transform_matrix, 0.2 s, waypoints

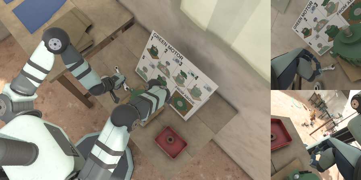R 432 -96 154, -5 -2 -100, -95 -30 6, 4, tips 15 27 90, 16 48 91, 5 38 54, -9 35 48. L 460 118 156, 3 1 -100, -97 -23 -3, 3, tips 15 -27 90, 16 -49 92, 5 -38 54, -8 -35 49. Base. Camera 317 -271 1136, 17 30 -94, 75 -66 -8
right matrix: 0.296 -0.954 -0.053 0.432 -0.955 -0.295 -0.022 -0.096 0.005 0.057 -0.998 0.154; gripper: 0.004; thumb: 0.015 0.027 0.090; index: 0.016 0.048 0.091; middle: 0.005 0.038 0.054; ring: -0.009 0.035 0.048
left matrix: 0.233 -0.972 0.028 0.460 -0.972 -0.233 0.013 0.118 -0.007 -0.030 -1.000 0.156; gripper: 0.003; thumb: 0.015 -0.027 0.090; index: 0.016 -0.049 0.092; middle: 0.005 -0.038 0.054; ring: -0.008 -0.035 0.049
base: 0.000 0.000 0.000

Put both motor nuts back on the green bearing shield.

right matrix: 0.517 -0.855 -0.043 0.485 -0.856 -0.516 -0.032 -0.078 0.005 0.054 -0.999 0.140; gripper: 0.000; thumb: 0.015 0.029 0.089; index: 0.016 0.045 0.090; ring: -0.009 0.035 0.049
left matrix: 0.497 -0.867 0.023 0.490 -0.867 -0.497 0.029 0.074 -0.014 -0.034 -0.999 0.142; gripper: 0.000; thumb: 0.016 -0.031 0.089; index: 0.016 -0.045 0.090; ring: -0.008 -0.034 0.050
